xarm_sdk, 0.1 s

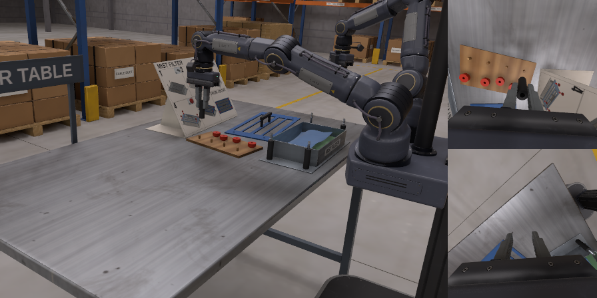R 389 -414 192, 0 0 -100, -82 57 0, 38. L 692 183 139, 0 0 -100, 100 0 0, 19. Base. Camera -144 1409 491, 49 -81 -33, -85 -53 5
right.set_servo_cartesian([389.1, -413.6, 191.7, -179.9, 0.2, -125.1])
right.set_gripper_position(293)
left.set_servo_cartesian([691.9, 183.3, 139.3, -180.0, 0.0, 90.0])
left.set_gripper_position(146)
base.move(0.0, 0.0, 0.0)

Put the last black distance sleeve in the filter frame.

right.set_servo_cartesian([388.9, -413.8, 191.7, -179.9, 0.2, -125.1])
left.set_servo_cartesian([678.7, 168.7, 150.1, -180.0, 0.0, 90.0])
left.set_gripper_position(69)
base.move(-0.1, 0.0, 0.0)
